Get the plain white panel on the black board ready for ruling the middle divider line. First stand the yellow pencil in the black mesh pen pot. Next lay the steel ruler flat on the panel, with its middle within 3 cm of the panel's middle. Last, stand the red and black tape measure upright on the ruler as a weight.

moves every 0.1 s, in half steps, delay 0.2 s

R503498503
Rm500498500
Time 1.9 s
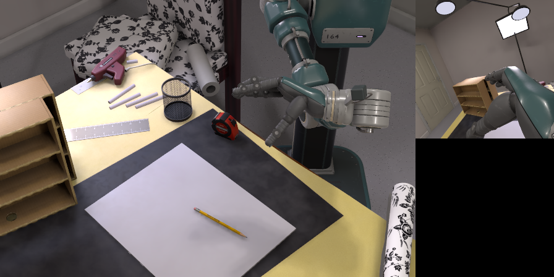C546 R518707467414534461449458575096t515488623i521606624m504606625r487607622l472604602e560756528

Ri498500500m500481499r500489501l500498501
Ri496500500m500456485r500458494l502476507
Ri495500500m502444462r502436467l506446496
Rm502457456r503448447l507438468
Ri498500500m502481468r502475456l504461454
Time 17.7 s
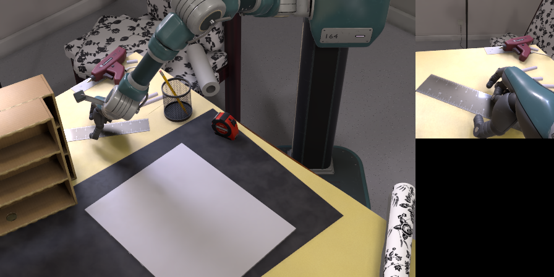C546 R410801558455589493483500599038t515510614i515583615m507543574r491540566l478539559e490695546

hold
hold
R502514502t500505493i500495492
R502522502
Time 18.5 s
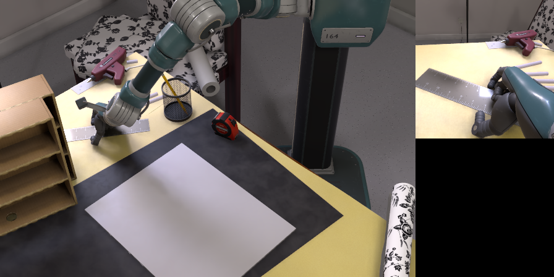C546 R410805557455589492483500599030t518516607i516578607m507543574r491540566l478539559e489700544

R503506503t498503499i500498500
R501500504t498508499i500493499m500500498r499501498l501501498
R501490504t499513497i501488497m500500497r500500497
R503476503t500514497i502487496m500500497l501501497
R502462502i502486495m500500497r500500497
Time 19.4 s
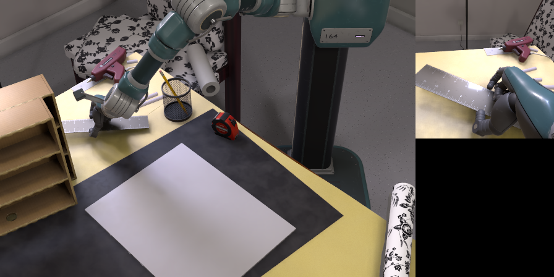C546 R410797557455589492483500599027t517518608i516577608m507543569r490540561l479540555e490695546

R502496502m500500497r500501497l500501498
hold
R506496501
R529492491m500501498r499501499l500501498e510492498
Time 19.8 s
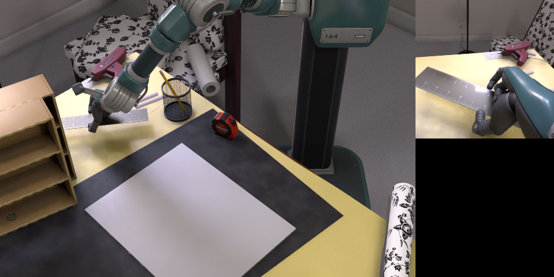C546 R410794557455589492482500598028t517518608i516577608m507543566r491541558l479540553e492691547

R555486479
R579478468
R592476463m500501499r500501499
R600476461500498500500
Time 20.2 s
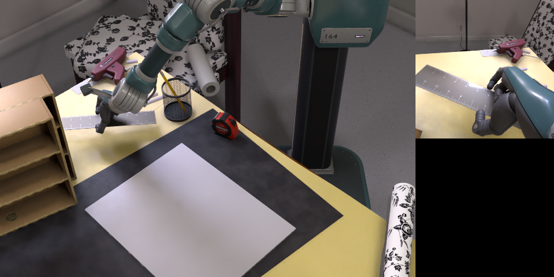C546 R420791553455589492482500598028t517518608i516577608m507544563r490542557l478542551e499687545

R600476461500494500500e571468486
R599476459500488500500e570468492
R596480454500484498500
R590484445500482498500
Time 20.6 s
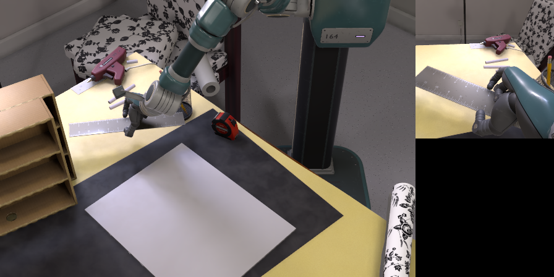C546 R441786544455589490478500598028t517518608i516577608m507545563r490542556l478542551e516679541

R583490434500480500500e586500480
R572496422500478500500e600522471
R564502414500478498500e596536470
R551506408500478498500e574540475
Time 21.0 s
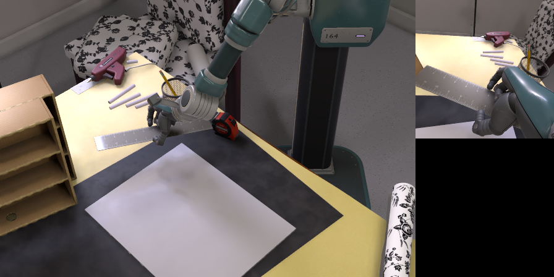C546 R457784532457589484466500594028t517518608i516577608m507545563r490542556l478542551e530677539

R542510404500478500500e554542475
R535514402500478500500e540544479
R535516400500476500500e530544481
R533518402498476500500e522546481
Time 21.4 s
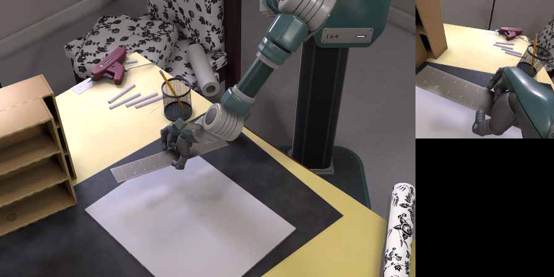C546 R468787511460589478451499587028t517518608i516577608m507545563r490542556l478542551e548685533

R534520404498478500500e514546480
R531532409500478500500e505554478
R527544420500480500500e501560477
R517550449498486500500
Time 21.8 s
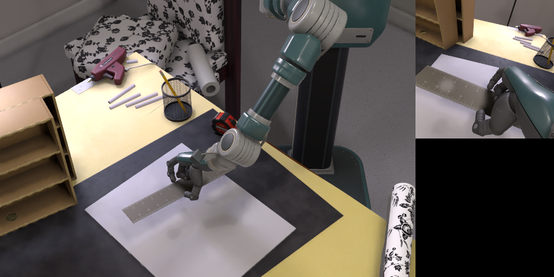C546 R475792489464589471437500578028t517518608i516577608m507545563r490542556l478542551e553695529

R509548477498492498500
R503534495
R502520502
hold
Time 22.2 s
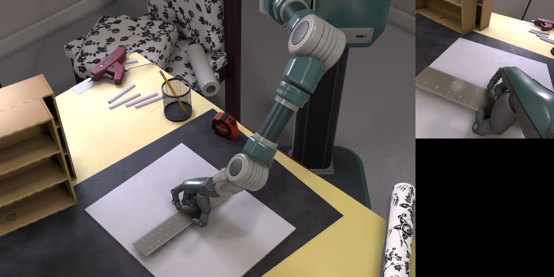C546 R478803479468589468430500571028t517518608i516577608m507545563r490542556l478542551e554706525

R502504502
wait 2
R500500502t499507498i501493498
R500496502t499500500i500499500
R502492502t500499500i500501500
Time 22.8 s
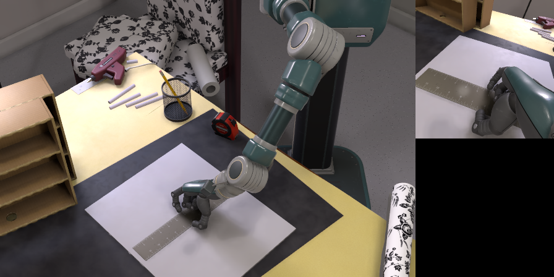C546 R478804479468589468430500571028t518518607i516577607m507545563r490542556l478542551e553708525

R503484503t500498501i500502501
R503470503500504498500t500497501i499503502
R501454504499508496500t499493508i499507509m500499504r500500503l500499503
R503440512498516490500t498490513i499511516m500498507r500499504
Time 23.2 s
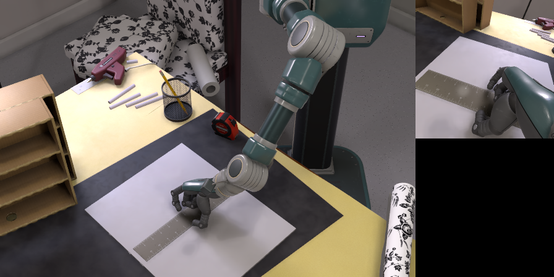C546 R479800479468589468431501572031t517516608i516579609m507545563r490542556l478542551e553705525

R507430523496524484500t498487514i500510514m500499508r500497504l501498506
R513430540496528480500t500490509m500500507r500499505e491442523
R518436553497530478500i500504502m500500505l500500503e494440528
R523448566497532478500t500498501r500500504l500500502e492442528
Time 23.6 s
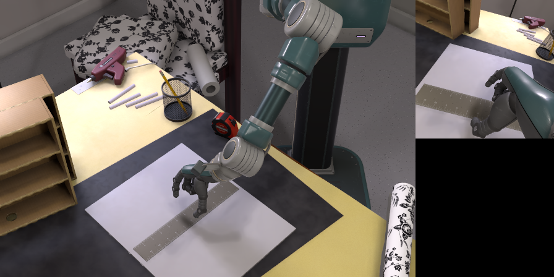C546 R480787484473592471444509582050t516502623i515591625m507544571r490540561l479539556e551693530

R523460575497532478500t499499500r500500502l500500502e491444531
R526472578497532478500r500500502e491448531
R526478580497532478500e487452532
R527482582495532479500r500500501e483452535
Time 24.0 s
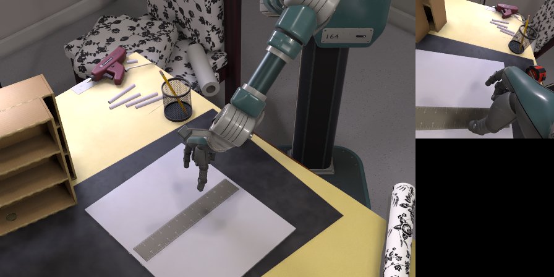C546 R484779497480594473464518591054t516500624i515594625m507543574r490540565l478539558e551683535

R525484584495532479500e479454535
R527486584497530478500e474454537
R527490584497530476500e466456539
R527494584497532476500e456458543
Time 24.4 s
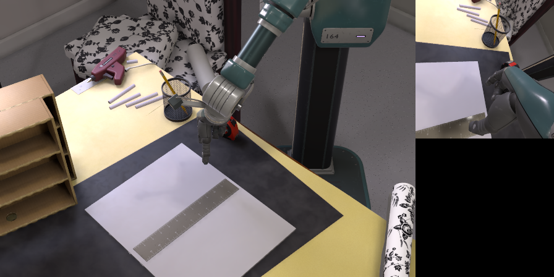C546 R490775517491596474493526596054t515500624i515594625m507543574r490540566l478540559e547669545

R527498584497532478500e449460546
R527500584497530478500e458468540
R527502584497530478500
R527504582498530480500
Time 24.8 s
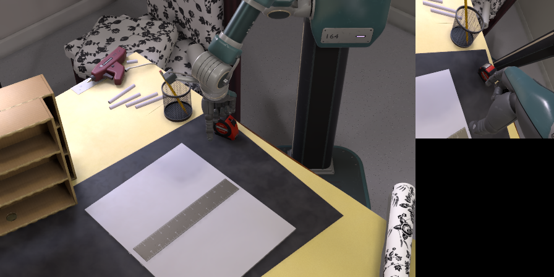C546 R496775535501596471520528594054t515500624i515594625m507543574r490540566l478540559e538660555

R526504578498530480500
R521504567498526482500
R518502551499518486500
R511500528498510492500
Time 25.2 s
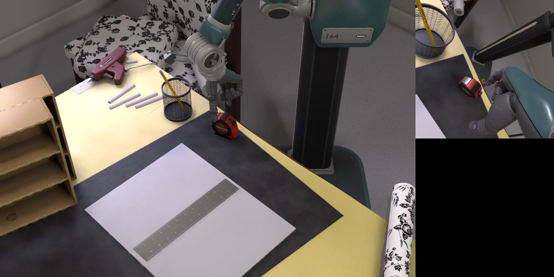C546 R501775549507595469541526587054t515500624i515594625m507543574r490540566l478540559e532656562

R505500511
hold
hold
hold
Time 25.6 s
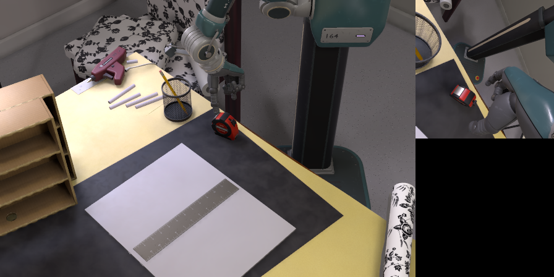C546 R503776555510594467548524584054t515500624i515594625m507543574r490540566l478540559e527655566

Rt500498500i502502500m499500504
R502498502t500495500i504506500m499505523
Rt500491500i506508500m498528544
Rt500490499i506507500m499552545
Ri505506499m500551528
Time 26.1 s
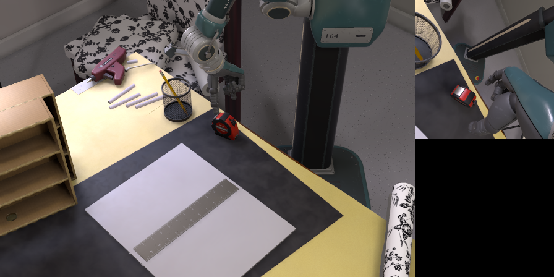C546 R503776554510594467548524584057t515498624i516597625m506543581r490540566l478540559e527655566

Rm503536508
Rm502519500
hold
R502504502t500502501i500497501m500496500
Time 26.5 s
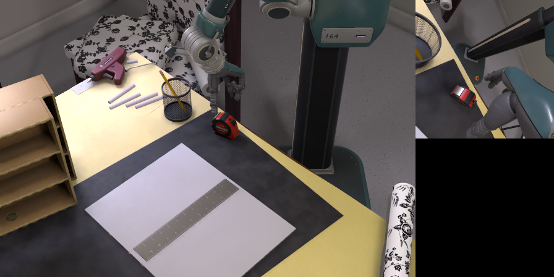C546 R503776554510594467548524584096t515488623i523605624m505597626r490540566l478540559e527655566

R500522502t500508501i500491501m500488500
R498542502t500511501i500489501m500488500
R498560502500498502500t500514501i501488500m500488500
R500566502i501489500m500488500
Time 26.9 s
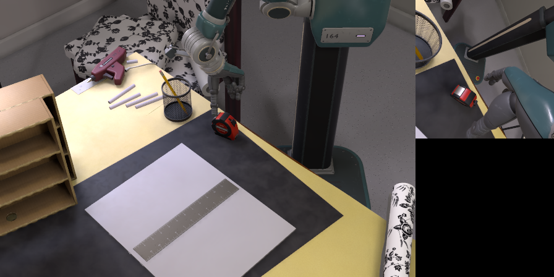C546 R503778555510594467548524584096t515490624i523602625m506599625r490540566l478540559e526656565

R502554502t500505499i500489500m500488500
R502538502t500503498i500488500m500494500
R503520503t500507499i500496500m500495500
Rt500511500i500495500m500497500
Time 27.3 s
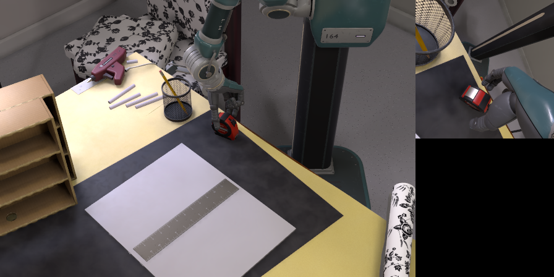C546 R502791554510594468547524585066t515504625i524587626m506584625r490540566l478540559e517663557

Rt500503500i500498500m500497500
Rt500509500i499492499m500493499r500500498l501500499
Rt500503500i500496500m500496500r500500501l500500501
Rt500504500i500495500m500495500r500500501
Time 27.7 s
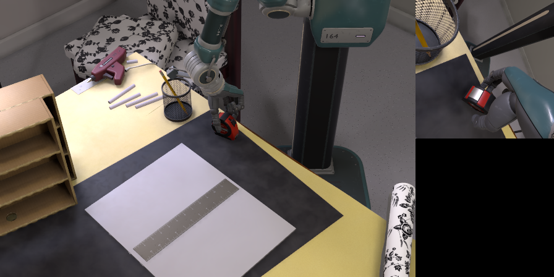C546 R502793555509594468547525585052t515512624i524580626m506579625r490540566l478540559e515665556

Rt500504500i500496500m500496500
Ri500495500m500495500
Rt500505500i501500500m500495500
Rt500505500i500501500m500495500
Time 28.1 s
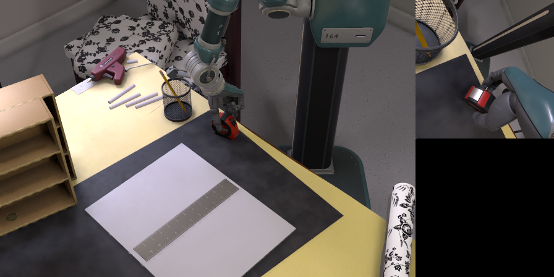C546 R502793555509594468547525585042t515516624i524574625m506573625r490540566l478539560e515665556

Rt500505500i500502500m500495500
Rt500505500m500501500
Rt500506499i500496500m500497499r500500499l501500499
Rt501514497i499492499m500494498r500500497l501500497
